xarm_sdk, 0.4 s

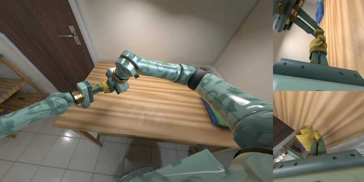R 521 9 155, 33 42 -84, -82 -31 -48, 5. L 561 45 147, 47 -85 -24, -7 24 -97, 4. Base. Head -17 49. Camera 175 -23 509, 63 -19 -75, -29 -96 0
right.set_servo_cartesian([520.8, 9.2, 154.6, -150.6, 14.1, -61.7])
right.set_gripper_position(41)
left.set_servo_cartesian([561.4, 45.3, 147.3, -104.1, 3.2, -152.0])
left.set_gripper_position(29)
base.move(0.0, 0.0, 0.0)
head.move(-17.2, 48.7)

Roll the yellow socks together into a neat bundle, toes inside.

right.set_servo_cartesian([520.5, 9.5, 155.1, -150.6, 14.1, -61.6])
right.set_gripper_position(188)
left.set_servo_cartesian([561.7, 45.4, 147.5, -104.1, 3.0, -152.0])
left.set_gripper_position(0)
base.move(0.0, -0.1, 0.0)
head.move(-17.3, 48.7)
